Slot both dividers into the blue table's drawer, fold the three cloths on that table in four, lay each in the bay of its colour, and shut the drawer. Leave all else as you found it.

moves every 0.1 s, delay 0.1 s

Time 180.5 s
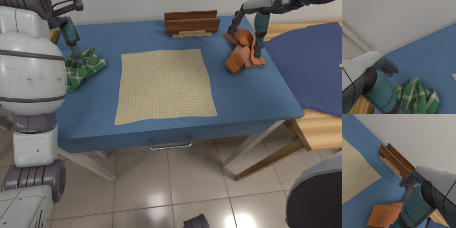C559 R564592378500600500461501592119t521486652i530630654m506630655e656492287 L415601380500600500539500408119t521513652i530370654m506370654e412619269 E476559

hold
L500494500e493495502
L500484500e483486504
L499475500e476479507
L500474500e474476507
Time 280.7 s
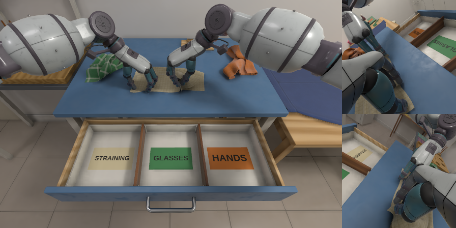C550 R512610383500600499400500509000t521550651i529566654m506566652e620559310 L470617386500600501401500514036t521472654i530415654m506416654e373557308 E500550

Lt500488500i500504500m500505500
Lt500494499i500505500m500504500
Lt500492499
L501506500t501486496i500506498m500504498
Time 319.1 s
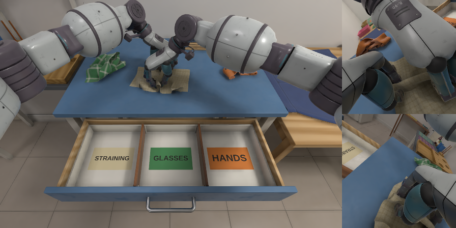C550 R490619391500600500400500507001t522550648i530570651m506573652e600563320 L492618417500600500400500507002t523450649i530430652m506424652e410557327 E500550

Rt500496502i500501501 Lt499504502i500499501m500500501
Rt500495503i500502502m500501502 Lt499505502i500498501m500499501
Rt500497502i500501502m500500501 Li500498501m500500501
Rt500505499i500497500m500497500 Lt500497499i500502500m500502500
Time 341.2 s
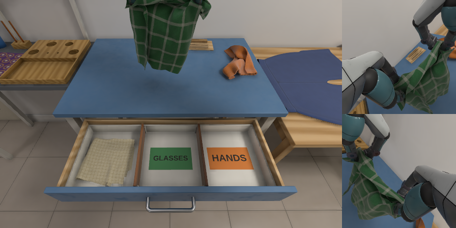C550 R522539387500600501468499595000t522550652i530569654m505568654e624499301 L477537387500600500469500405000t521453652i529432654m506432653e371512305 E500550

hold
hold
hold
hold
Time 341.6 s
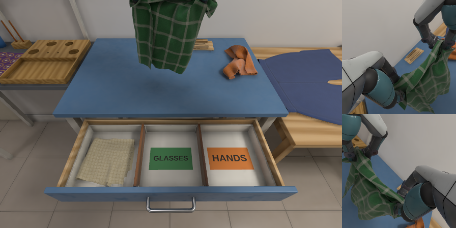C550 R524538385500600500470500595000t522550652i530569654m505568654e627499299 L478536386500600499467499405000t522453652i529432655m506433653e373511306 E500550

hold
R501503493 L500503493
R501506485 L500506485
R501509475e511500490 L499509474
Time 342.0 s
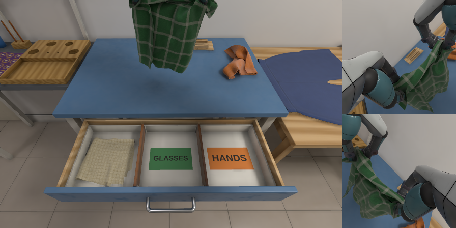C550 R524538384500600500470500595000t522550652i530569654m505568654e627499298 L478537385500600499467499405000t522453652i529432655m506433653e372511305 E500550

R501511466e514500487 L499511466501500500500
R501514456e517501484 L499514456
R501517449 L499518449
R502520447 L499521447e480506482
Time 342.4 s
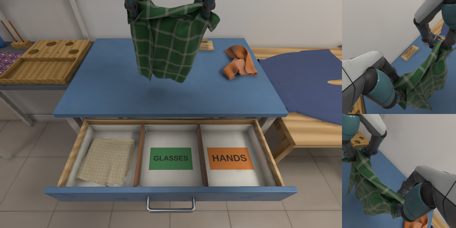C550 R524543369500600500470500595000t522550652i530569654m505568654e633499293 L478542370500600501468501405000t522453652i529432655m506433653e366513301 E500550

R502524449 L500524449e482505483
R502529455 L500528454e483508485
R501534462 L499533462e487512489
R501536477 L499536477e492514494
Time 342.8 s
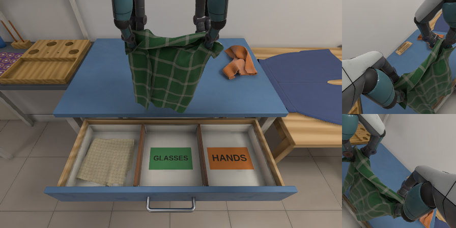C550 R524553349500600501470499595000t522550652i530569654m505568654e640503287 L477552350500600501468501405000t522453652i529432655m506433653e359516294 E500550

R501536493 L500537492e494515498
R501535512 L500535511
R500531527500500500500 L500531527500500500500
R500528540501500500500 L500527540501500500500
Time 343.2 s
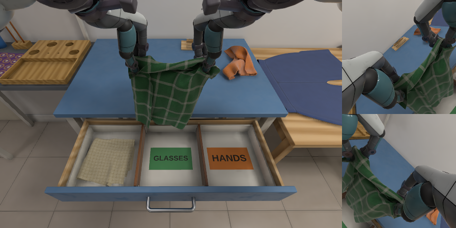C550 R524569350500600500470500595000t522550652i530569654m505568654e641510289 L478568351500600501468501405000t522453652i529432655m506433653e357524294 E500550

R500523548503500500500e490512515 L499523548503500500500e508513512
R500522552504500500500e489511515 L499522552504500499500e510512511
R500522552505500500500e488513516 L499523553505500499500e511512512
R501525552506500500500e489517516 L500525552507500500500
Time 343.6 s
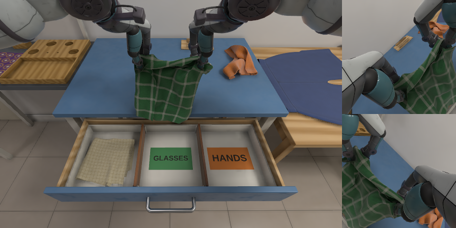C550 R524577367501600503470497595000t522550652i530569654m505568654e638513294 L478575368500600504468503405000t522453652i529432655m506433653e360527298 E500550

R501528551508500500500e489516515 L500527551508501500500
R501530550508500501500 L500530550508500500500
R500531549508500501500 L499531550508500500500
R500530550508500500500e486522515 L500531549508500499500
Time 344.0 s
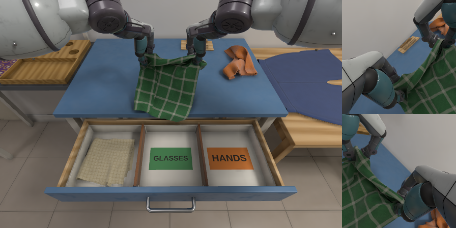C550 R525588388501599512470489595000t522550652i530569654m505568654e632520301 L478587389500599512467512406000t522453652i529432655m506433653e365534303 E500550

R500531549508500500500e484520516 L500531549508500499500
R500530549508500500500e483521516 L499530549508500500500e516520513
R500531549508500500500e483525516 L499530549508500500500e518521513
R500530550509500501500e481525515 L500530550509500500500e519520513
